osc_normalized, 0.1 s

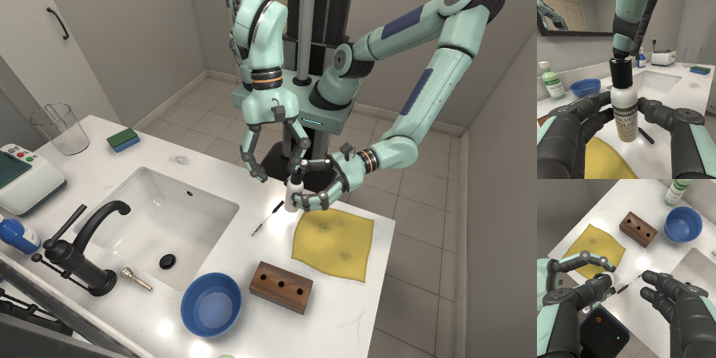R 691 209 213, 26 22 -94, 61 -79 -2, 48, tips 0 -36 177, 15 35 178, -15 35 178. L 662 248 121, 67 -71 -21, -73 -69 1, 32, tips 0 26 175, 15 -28 177, -15 -29 178. Camera 1063 386 649, -58 -31 -75, -44 90 -3

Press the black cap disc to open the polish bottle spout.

[-0.034, -0.022, 0.082, 0.000, 0.000, 0.000, 0.34, 0.000, 0.000, 0.000, 0.000, 0.000, 0.000, 0.000, 0.000, 0.000, 0.000, 0.000, 0.000, 0.000, 0.000, 0.000, 0.76, 0.000, 0.000, 0.000, 0.000, 0.000, 0.000, 0.000, 0.000, 0.000]
